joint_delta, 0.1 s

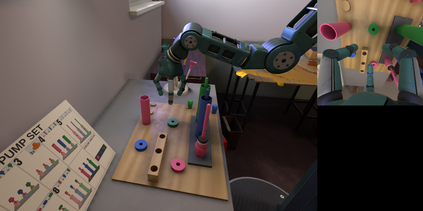R joints -22 23 85 -15 -72 -158, 545 163 195, 0 0 -100, -100 0 0, 68, tips 0 -43 153, 37 21 152, -37 21 153. Torso joints 840. Base. Camera 269 686 549, 44 -70 -56, -85 -53 -2

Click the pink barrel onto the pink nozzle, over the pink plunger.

R496490524497488500501i500500500m500500500 B540500501
